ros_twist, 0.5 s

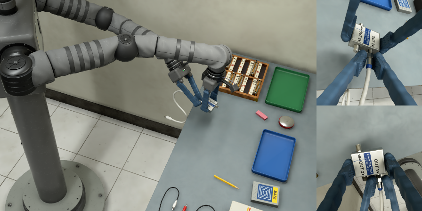R 718 -220 925, -2 3 -100, -72 -70 0, 54. L 680 -200 918, 43 -66 -62, -65 -70 29, 10. Camera 243 -1366 2241, 15 66 -74, 98 -21 2

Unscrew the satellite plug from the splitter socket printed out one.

right_twist: {linear: {x: 0.000, y: 0.000, z: 0.000}, angular: {x: 0.00, y: 0.00, z: 0.00}}
right_gripper: {position: 0.044}
left_twist: {linear: {x: -0.004, y: 0.000, z: 0.005}, angular: {x: -1.10, y: 1.13, z: 0.27}}
left_gripper: {position: 0.007}
